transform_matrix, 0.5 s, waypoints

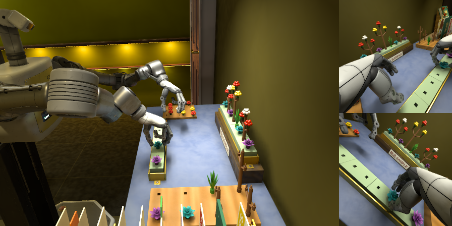R 571 -80 70, 1 -2 -100, 99 14 0, 33, tips 14 25 134, 25 74 135, 7 76 135, -11 45 65. L 630 141 112, -9 -41 -91, -92 39 -9, 62, tips 12 -12 134, 25 -89 136, 7 -90 135, -11 -44 71. Base. Camera 640 -918 586, -2 91 -42, 100 0 -5
right matrix: -0.144 0.990 0.006 0.571 0.989 0.144 -0.019 -0.080 -0.020 0.003 -1.000 0.070; gripper: 0.033; thumb: 0.014 0.025 0.134; index: 0.025 0.074 0.135; middle: 0.007 0.076 0.135; ring: -0.011 0.045 0.065
left matrix: -0.391 -0.916 -0.089 0.630 -0.822 0.392 -0.412 0.141 0.413 -0.088 -0.907 0.112; gripper: 0.062; thumb: 0.012 -0.012 0.134; index: 0.025 -0.089 0.136; middle: 0.007 -0.090 0.135; ring: -0.011 -0.044 0.071
base: 0.000 0.000 0.000

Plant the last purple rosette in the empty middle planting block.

right matrix: -0.144 0.990 0.007 0.570 0.989 0.144 -0.019 -0.080 -0.020 0.004 -1.000 0.069; gripper: 0.035; thumb: 0.015 0.025 0.134; index: 0.025 0.076 0.136; middle: 0.007 0.077 0.135; ring: -0.011 0.044 0.070
left matrix: -0.391 -0.916 -0.089 0.630 -0.822 0.392 -0.413 0.141 0.413 -0.088 -0.906 0.112; thumb: 0.013 -0.012 0.134
